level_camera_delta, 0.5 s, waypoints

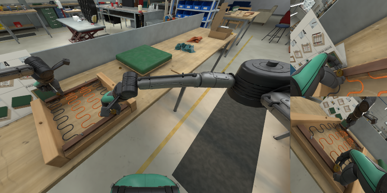R -149 385 266, -1 100 2, -89 -2 45, 28, tips 14 25 124, 25 68 126, 6 68 125, -10 41 59, -21 40 54. L -491 384 395, -3 100 1, 89 3 -46, 28, tips 16 -25 125, 23 -67 125, 6 -68 125, -10 -42 59, -22 -40 53. Base. Head 0 38. Camera 467, 0 73 68, 100 0 0

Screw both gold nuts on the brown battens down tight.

R498500502499404501500t501500500i500500500m500500500r500499506l500500506 L498502498499409502501t500500500i500500500m500499500r500501506l501501505 B500500500
